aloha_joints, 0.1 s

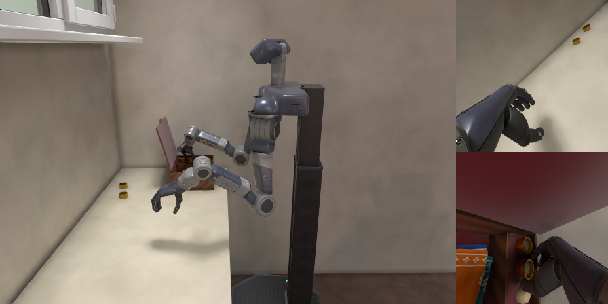R joints 24 31 -22 81 -30 -88 16, 525 -413 900, -28 -42 -87, 83 -56 0, 29, tips 15 16 125, 15 77 126, 6 44 74, -10 41 65, -21 40 59. L joints 70 11 -40 115 29 -80 -24, 448 338 932, 18 -1 -98, -98 3 -18, 49, tips 15 -15 125, 21 -79 125, 4 -79 125, -13 -80 121, -28 -82 109. Torso joints 614. Base. Camera 69 1541 1542, 11 -95 -29, -99 -12 0
[1.230, 0.184, -0.694, 2.006, 0.509, -1.397, -0.424, 0.52, 0.015, -0.015, 0.125, 0.021, -0.079, 0.125, 0.004, -0.079, 0.125, -0.013, -0.080, 0.121, -0.028, -0.082, 0.109, 0.424, 0.540, -0.387, 1.417, -0.517, -1.529, 0.280, 0.30, 0.015, 0.016, 0.125, 0.015, 0.077, 0.126, 0.006, 0.044, 0.074, -0.010, 0.041, 0.065, -0.021, 0.040, 0.059, 0.614, 0.000, 0.000, 0.000]

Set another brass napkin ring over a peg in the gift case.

[1.230, 0.184, -0.693, 2.006, 0.509, -1.397, -0.424, 0.51, 0.015, -0.015, 0.125, 0.021, -0.078, 0.125, 0.004, -0.078, 0.125, -0.013, -0.079, 0.121, -0.028, -0.082, 0.109, 0.425, 0.542, -0.386, 1.422, -0.516, -1.534, 0.275, 0.30, 0.015, 0.016, 0.125, 0.015, 0.076, 0.126, 0.006, 0.044, 0.074, -0.010, 0.041, 0.065, -0.021, 0.039, 0.060, 0.614, 0.000, 0.000, 0.000]
